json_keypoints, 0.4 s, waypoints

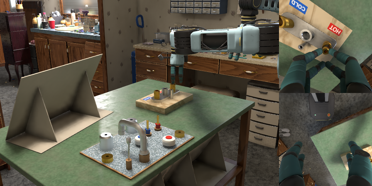R 343 61 1085, 0 0 -100, 0 100 0, 112, tips 19 -66 131, 19 66 131, -19 66 131, -19 -66 131. L 576 256 943, 0 0 -100, 82 -57 0, 12, tips 19 14 130, 19 -14 130, -19 -7 128, -19 6 128. Base. Camera -618 1008 1356, 86 -40 -32, -43 -90 -3
{"right": {"points": [343.3, 60.7, 1204.8, 343.0, -5.3, 1084.9, 343.0, 126.4, 1084.7], "thumb": [18.6, -65.8, 131.2], "index": [18.6, 65.7, 131.2], "middle": [-18.6, 65.7, 131.2], "ring": [-18.6, -65.7, 131.2]}, "left": {"points": [576.8, 256.0, 1062.6, 589.7, 246.7, 942.5, 563.3, 265.2, 942.6], "thumb": [18.6, 14.3, 130.3], "index": [18.6, -14.2, 130.5], "middle": [-18.6, -6.9, 127.7], "ring": [-18.6, 6.0, 127.7]}, "base": [0.0, 0.0, 0.000]}

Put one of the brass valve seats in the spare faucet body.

{"right": {"points": [343.2, 60.9, 1204.9, 342.9, -5.1, 1085.0, 342.9, 126.6, 1084.8]}, "left": {"points": [581.2, 255.4, 1059.5, 589.1, 249.6, 939.5, 572.8, 261.1, 939.5], "thumb": [18.6, 7.4, 127.7], "index": [18.6, -2.2, 125.9], "middle": [-18.6, -3.3, 126.0], "ring": [-18.6, 1.6, 126.3]}, "base": [-0.2, 0.1, 0.000]}
